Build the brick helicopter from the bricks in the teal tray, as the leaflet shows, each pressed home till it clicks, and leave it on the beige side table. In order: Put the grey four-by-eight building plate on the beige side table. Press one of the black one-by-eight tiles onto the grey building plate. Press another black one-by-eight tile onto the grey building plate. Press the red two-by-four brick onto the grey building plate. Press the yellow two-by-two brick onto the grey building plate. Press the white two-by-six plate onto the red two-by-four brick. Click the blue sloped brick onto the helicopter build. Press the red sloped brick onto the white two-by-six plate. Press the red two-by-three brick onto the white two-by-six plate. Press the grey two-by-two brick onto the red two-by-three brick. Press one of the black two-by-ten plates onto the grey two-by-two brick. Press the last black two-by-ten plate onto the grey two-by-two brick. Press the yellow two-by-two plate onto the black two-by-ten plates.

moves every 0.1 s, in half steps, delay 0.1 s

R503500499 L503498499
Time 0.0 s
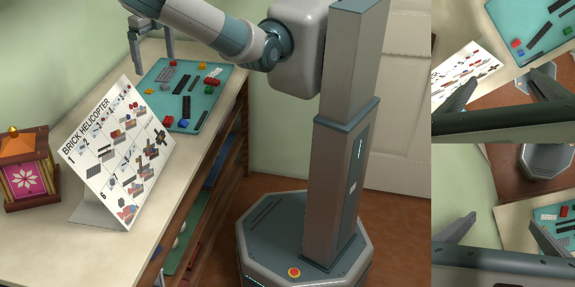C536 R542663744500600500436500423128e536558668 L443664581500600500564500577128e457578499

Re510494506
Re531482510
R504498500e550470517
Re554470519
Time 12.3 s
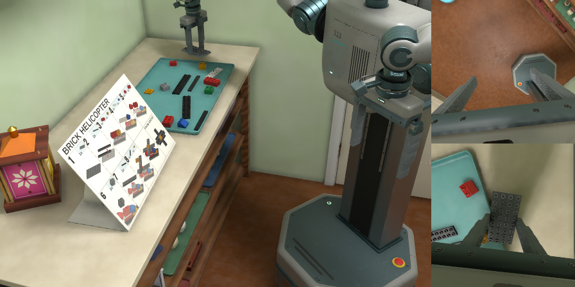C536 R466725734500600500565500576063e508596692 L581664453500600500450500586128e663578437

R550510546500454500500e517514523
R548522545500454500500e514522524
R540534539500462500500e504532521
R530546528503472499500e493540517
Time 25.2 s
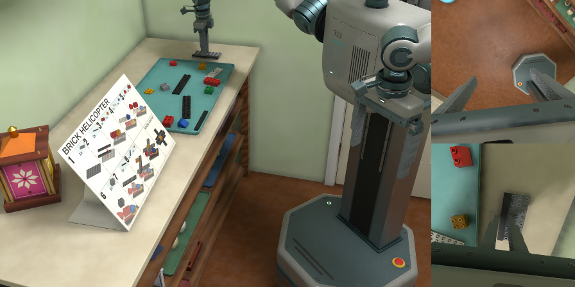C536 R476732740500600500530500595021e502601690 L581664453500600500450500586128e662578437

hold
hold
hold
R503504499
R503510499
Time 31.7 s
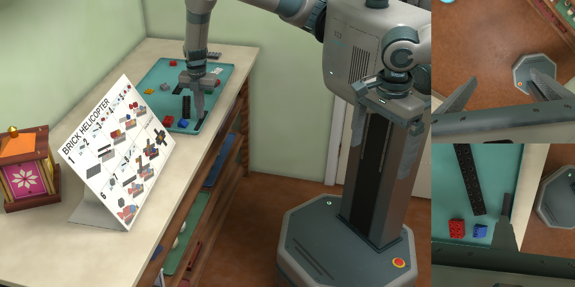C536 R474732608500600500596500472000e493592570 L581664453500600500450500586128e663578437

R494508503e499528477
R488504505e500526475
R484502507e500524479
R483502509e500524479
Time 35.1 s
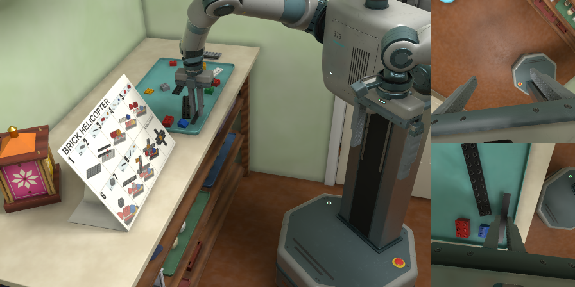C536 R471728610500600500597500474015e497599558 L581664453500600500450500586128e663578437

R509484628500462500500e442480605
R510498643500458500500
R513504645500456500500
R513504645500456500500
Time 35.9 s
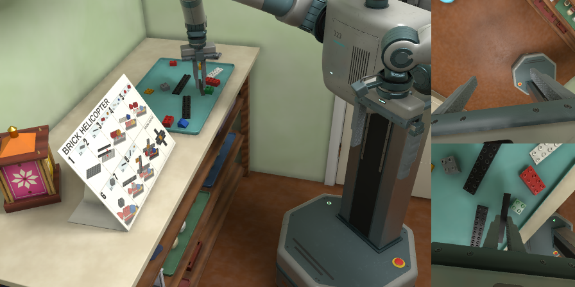C536 R473724654500600499598500520015e479595597 L581664453500600500450500586128e663578437

R513504645502456501500e480516626
R513502645502456501500e487518626
R513502645500456500500e493520624
R513502645500456500500e499522625
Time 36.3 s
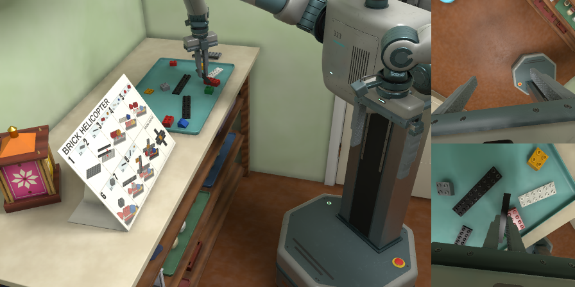C536 R475725678500600499590500544015e475598619 L581664453500600500450500586128e663578437

R513504645502456501500
R513504645502456501500
R511504644502456501500
R512502642502456501500
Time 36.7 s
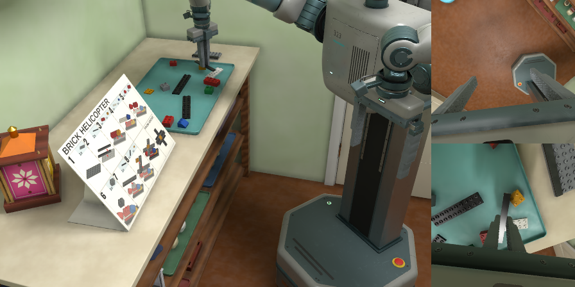C536 R477726703500600499575500566015e475602641 L581664453500600500450500586128e663578437

R511502644502456501500
R512502642502456501500
R512504642502456501500
R513506633502458501500
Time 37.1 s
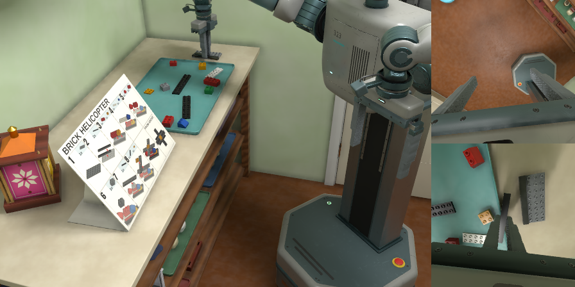C536 R478727727501600499555500583015e479608660 L581664453500600500450500586128e663578437

R513508617502464501500
R509518590502472501500
R508528564502480501500
R505524537
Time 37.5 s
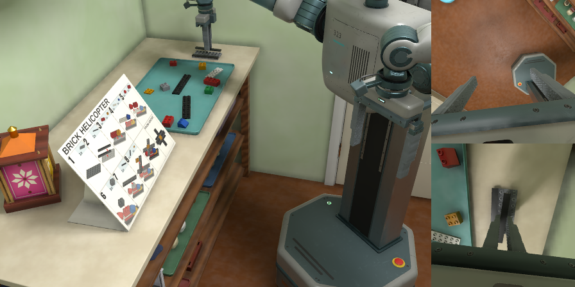C536 R479729748501600499536500593015e485616677 L581664453500600500450500586128e663578437

hold
hold
hold
hold
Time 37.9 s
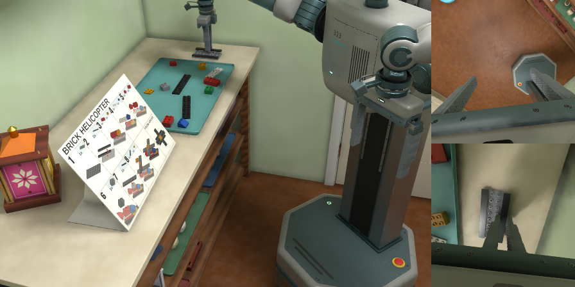C536 R480732752500600500531500595015e487619681 L581664453500600500450500586128e662578437

hold
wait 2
R503498495
hold
hold
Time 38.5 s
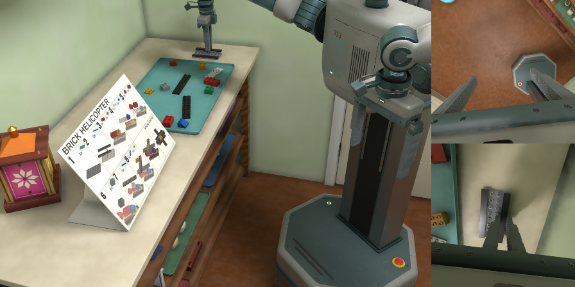C536 R480732752500600500531500595015e487619681 L581664453500600500450500586128e662578437

R503496499
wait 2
R500498500
R500498500499498502500
R500500500
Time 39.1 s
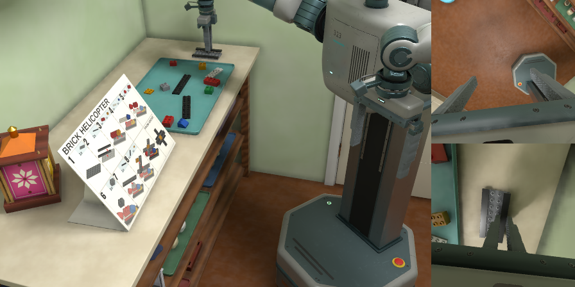C536 R480732752500600500531500595015e487619681 L581664453500600500450500586128e662578437

R500504500
R500504500
R503506499
R503506499
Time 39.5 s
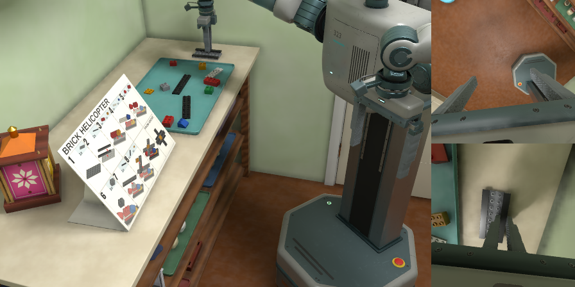C536 R479733752500600499530501595015e487619682 L581664453500600500450500586128e662578437

R503508499
R503518499
R503530499
R503532499
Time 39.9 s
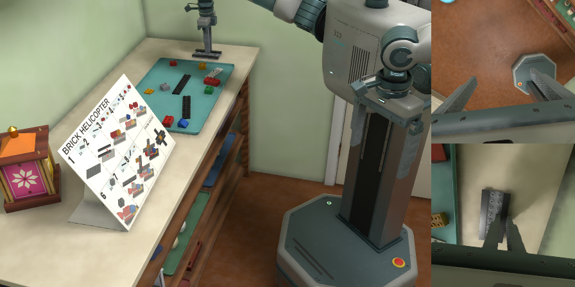C536 R479734752500600500530500595015e487620682 L581664453500600500450500586128e662578437

R503526499
R503514499
R503502499
R503500499
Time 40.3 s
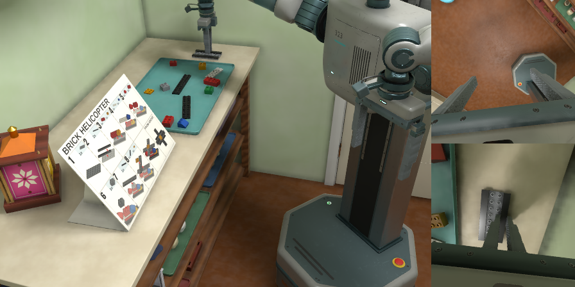C536 R479735752499600500530501595015e488621683 L581664452500600500450500586128e662578437

R503500499501500498500
hold
hold
R503500499501500498510
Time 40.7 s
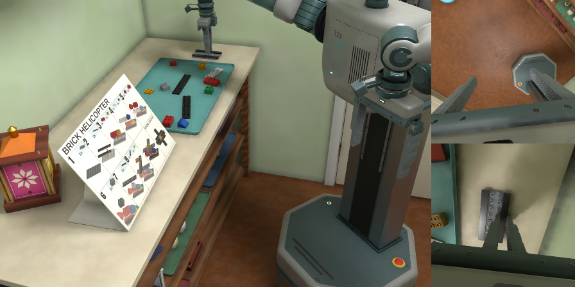C536 R479735752500600500530501595015e487620682 L581664453500600500450500586128e662578437

R503500499500500500506
hold
hold
R502498501
R502488501
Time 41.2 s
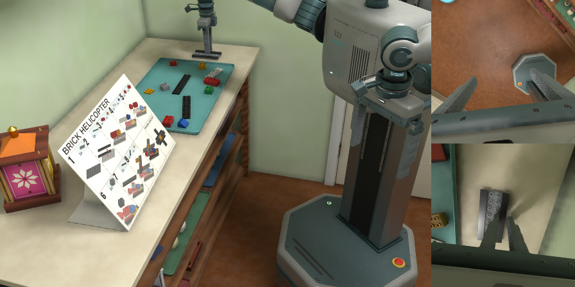C536 R479735752500600499530501595021e487620682 L581664453500600500450500586128e662578437

R503478499
R501478498
hold
R503494499
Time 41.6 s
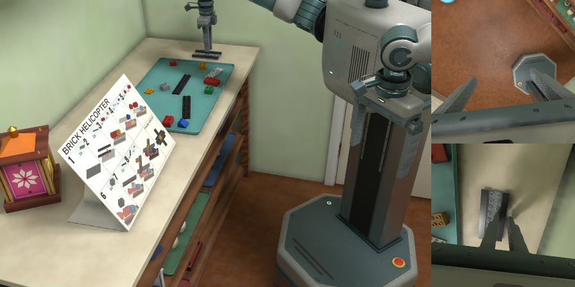C536 R479733752500600499530501595021e487619682 L581664453500600500450500586128e662578437

hold
R503498499500500500479
hold
hold
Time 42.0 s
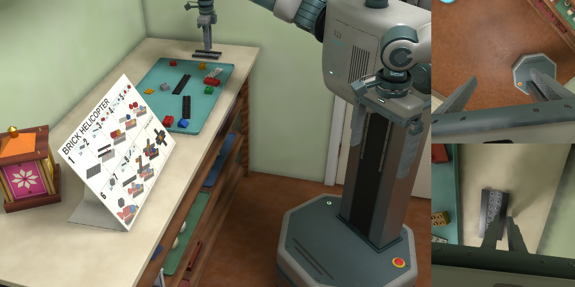C536 R479732752500600500530500595019e487619681 L581664453500600500450500586128e662578437

hold
R502500501
R502506501
R503516499
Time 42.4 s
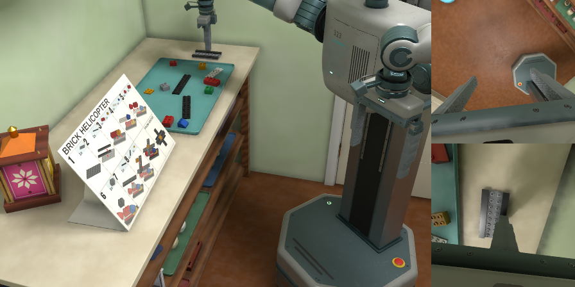C536 R479732752500600500530500595000e487619681 L581664453500600500450500586128e662578437

R503528499
R503530499
hold
R503516499500500500500
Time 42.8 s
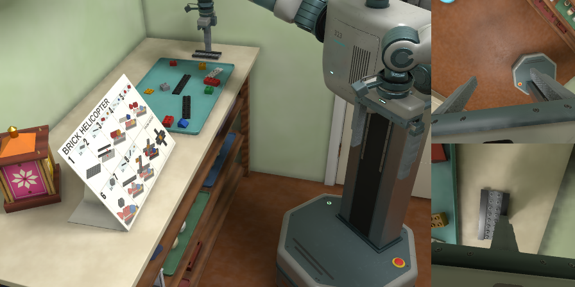C536 R479734752500600500530500595000e487620682 L581664452500600500450500586128e662577437

R502502501
R503496499
R503494499
hold
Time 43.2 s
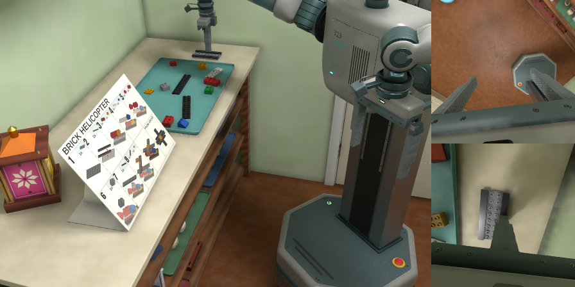C536 R479734752500600500530500595000e487620682 L581664453500600500450500586128e662578437

hold
hold
hold
R503480483500502500500
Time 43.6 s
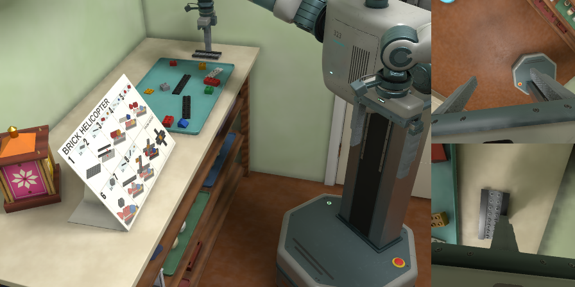C536 R479734752500600500530500595000e487620682 L581664453500600500450500586128e662578437

R504464461500504500500
R504460427500506500500
R506468398500508500500
R508480379500510500500
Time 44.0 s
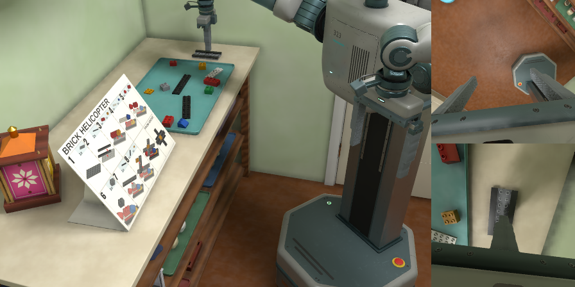C536 R480729744500600500533500595000e485615676 L581664453500600500450500586128e662578437

R509488370500510500540
R509490365498512499540
R510492363498512499527
R510490363498512499500
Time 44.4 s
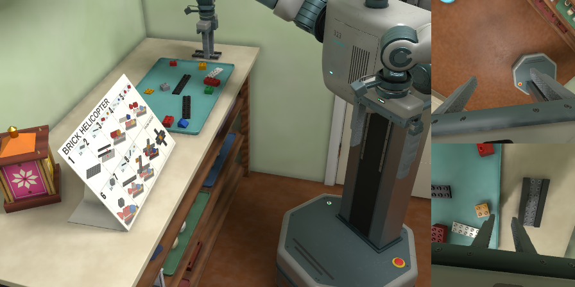C536 R481727723499600501539500592042e481604662 L581664453500600500450500586128e662577437

R510492363498510499500
R510490363498510499500
R509492365498512499500
R509494372498512499500
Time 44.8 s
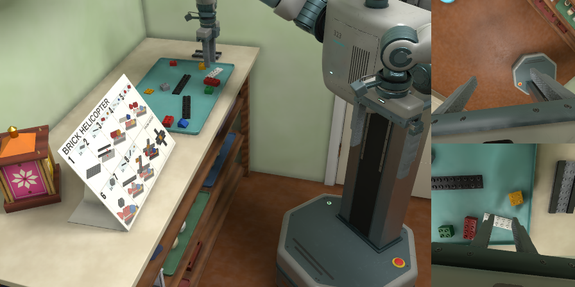C536 R482726699500600500544500590042e480595647 L581664453500600500450500586128e662577437

R508498383498510499500
R508508408498508499500
R506518432
R505518462
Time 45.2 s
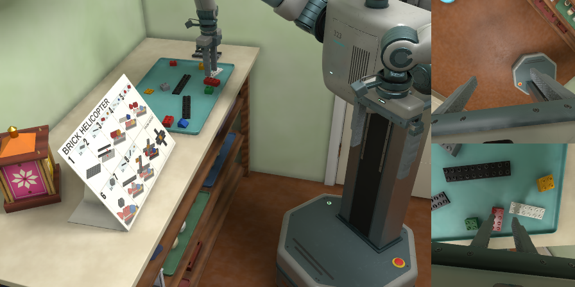C536 R483726681500600500550500587042e480589634 L581664453500600500450500586128e663577437

hold
hold
hold
hold
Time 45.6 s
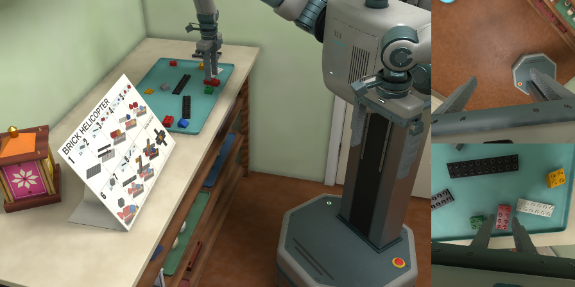C536 R484728677500600500550500587042e480589632 L581664453500600500450500586128e663578437

hold
hold
hold
R499500502
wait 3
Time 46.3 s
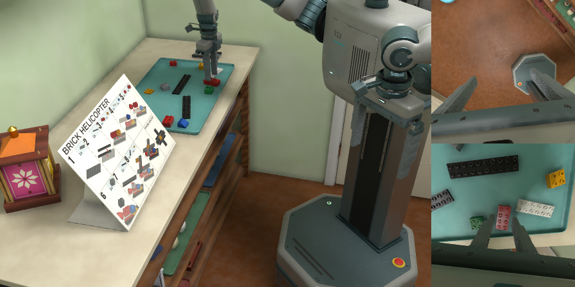C536 R483728677500600500550500587042e480590632 L581664453500600500450500586128e663578437

hold
R504508500
R504518500
R504524500
R502524501
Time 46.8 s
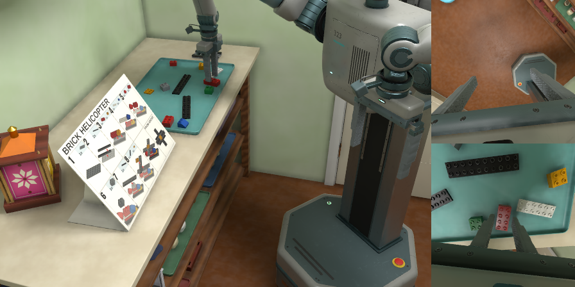C536 R484730677500600500550500587042e480591633 L581664453500600500450500586128e663578437

R503520499
R503512499
hold
hold
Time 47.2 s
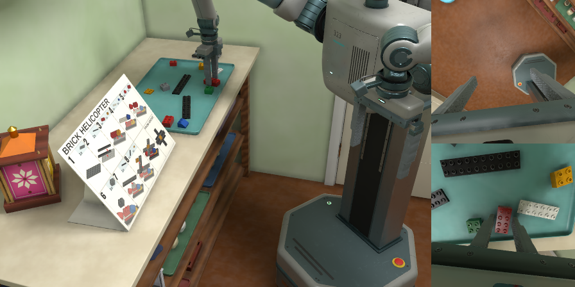C536 R484734677500600500550500587042e479593635 L581664453500600500450500586128e663578437

hold
R500500500500502500460
R502500501500502500460
R502498501500500500466
hold
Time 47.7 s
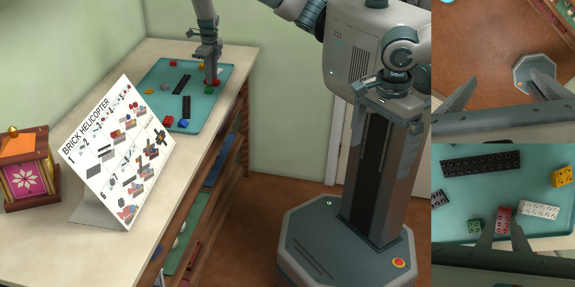C536 R484734677500600500551500586031e478593635 L581664453500600500450500586128e663578437

R501484503
R502456505
R498440524499498502500
R496444557497496501500
R490462593497492501500
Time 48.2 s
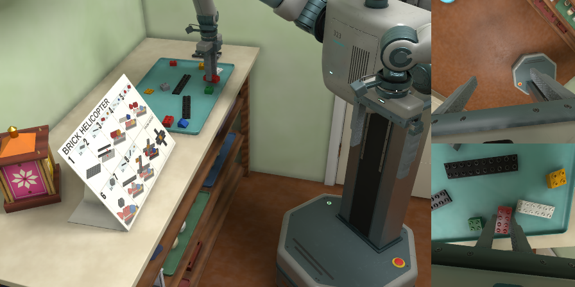C536 R483728678500600500550500587031e480590633 L581664453500600500450500586128e663578437

R486482620495490502500
R485496634495488502500
R485502638496488503500
R485502638496488503500
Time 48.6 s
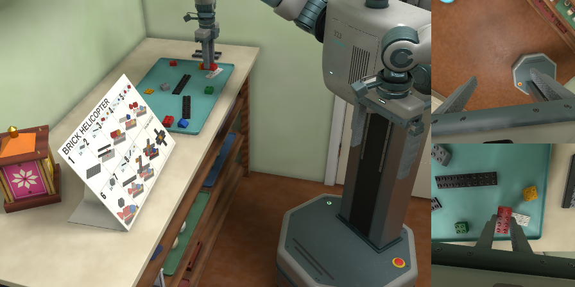C536 R481724696500600496545503589031e480593643 L581664453500600500450500586128e663578437

R485502638495488504500
R485502638495488504500
R485502638497488505500
R485504634497488505500
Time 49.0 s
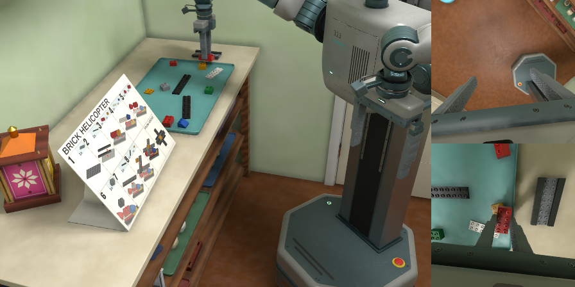C536 R478725719499600493539507592031e482602661 L581664453500600500450500586128e663578437

R485506625497488505500
R490514604498490503500
R493526578
R496528548499496502500
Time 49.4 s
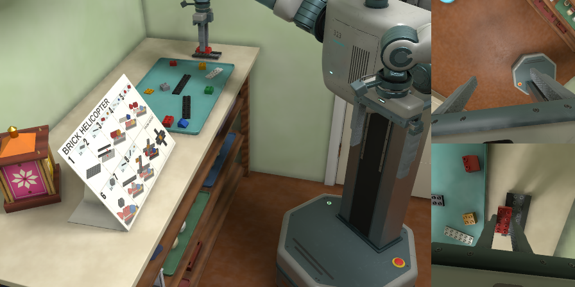C536 R475726741498599490532510594031e487612677 L581664453500600500450500586128e663578437

hold
hold
hold
hold
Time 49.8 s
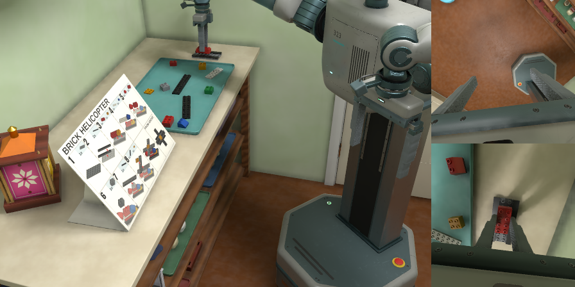C536 R474730747497599490531511595031e489618683 L581664453500600500450500586128e663578437

hold
hold
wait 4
R501502498
R501508498
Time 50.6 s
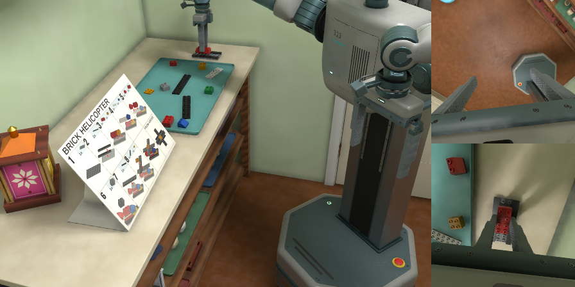C536 R474730747497599490531511595031e489618683 L581664453500600500450500586128e662578437

R502508501
R503504504502498501500
R503502504507498499500
R504500500511500497500
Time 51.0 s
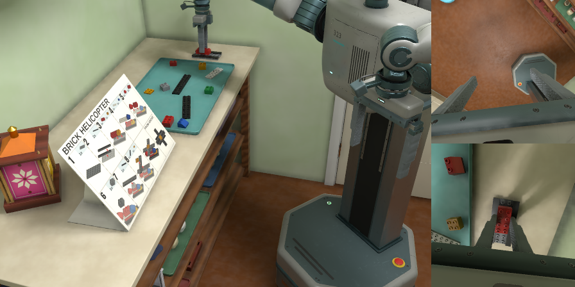C536 R474731747497599490530510595031e489619684 L581664453500600500450500586128e662578437

R504500497515500494500
R502502497516500495500
R501506498
R503508499
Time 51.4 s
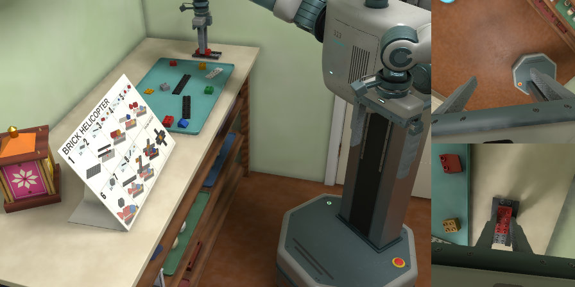C536 R474732747500600498530502595031e486618679 L581664453500600500450500586128e662578437

R502518501
R502528501
R502530501
R502526501
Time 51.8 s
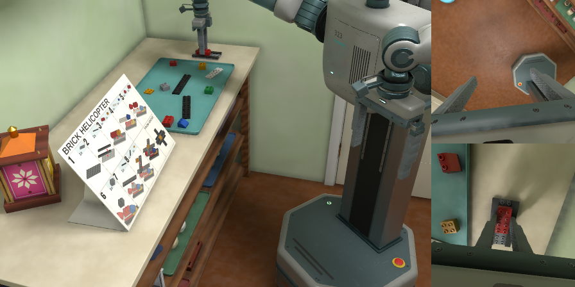C536 R474733747500600500530500595031e485618678 L581664453500600500450500586128e662577437

R503510499
R503498499
R503494499
hold
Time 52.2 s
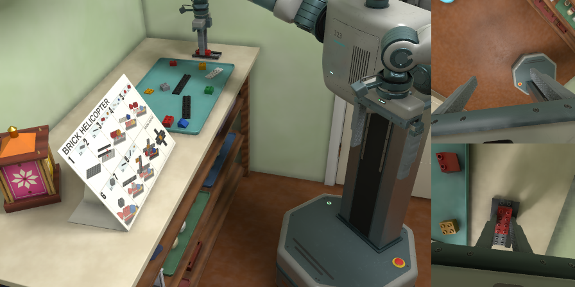C536 R474733747500600501530500595031e485618678 L581664453500600500450500586128e662578437

hold
hold
hold
hold
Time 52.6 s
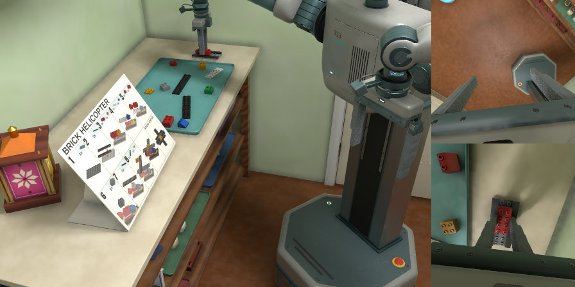C536 R474733747500600500530500595031e485618678 L581664453500600500450500586128e662578437

R501498498500500500511
hold
hold
R502480497
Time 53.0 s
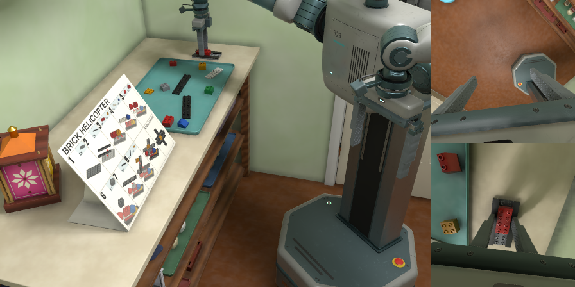C536 R474733747500600500530500595042e485618678 L581664453500600500450500586128e662578437

R503458490500498500500
R502448464500492500500
R499454433500484500500
R499470403500478500500
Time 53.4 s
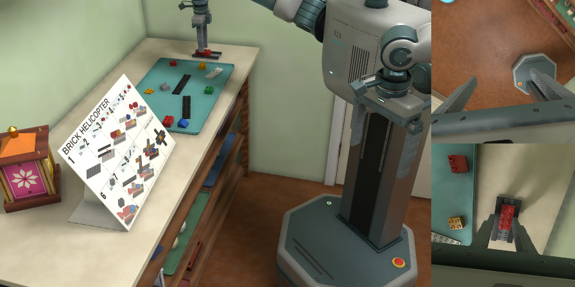C536 R474727744500600500528500596042e485614675 L581664453500600500450500586128e662578437

R499484387500472500500
R499494383500472500500
R499500387501472498500
R500508406498478499500
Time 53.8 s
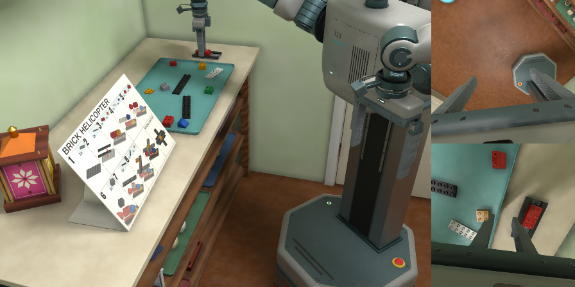C536 R473725728499600500515500599042e483603664 L581664453500600500450500586128e662577437

R500518429498482499500
R501520457
hold
hold
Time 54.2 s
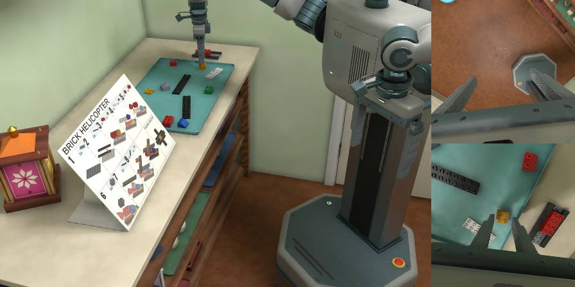C536 R473728714500600500503500600042e482599657 L581664453500600500450500586128e663578437

hold
hold
R503508499
R503516502
R503524502
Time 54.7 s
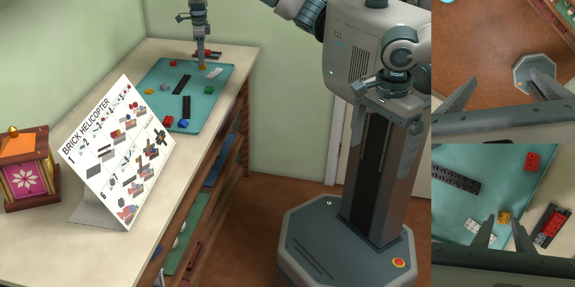C536 R473729713500600500503500600042e481599657 L581664453500600500450500586128e663578437

R503526502
R502520501
R502512501
hold
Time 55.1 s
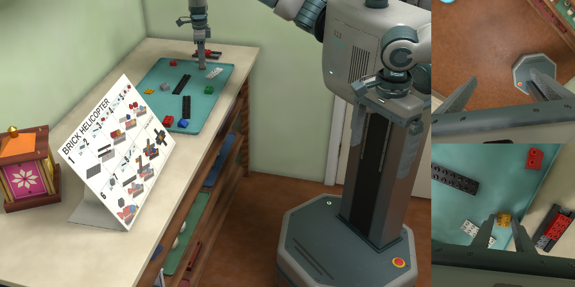C536 R473733714500600500503500600042e481602659 L581664453500600500450500586128e663578437

R503500499
hold
hold
R503498499500500500460
R502498501500500500460
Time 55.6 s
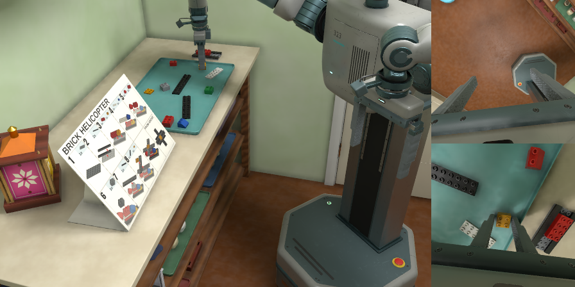C536 R473734714500600500503500600042e481602659 L581664453500600500450500586128e663578437

R502498501500500500469
hold
R502484501
R503458502
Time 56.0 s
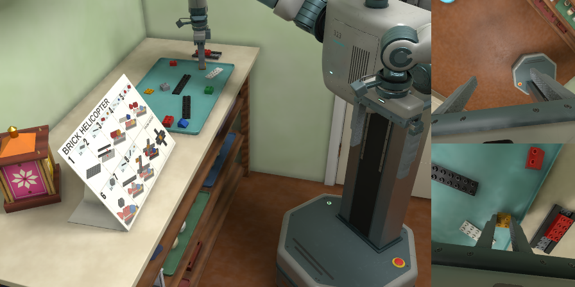C536 R473734714500600500503500600031e481602659 L581664453500600500450500586128e663578437

R511440517499506502500
R522436542496512503500
R537450573492520502500
R546468599490526501500
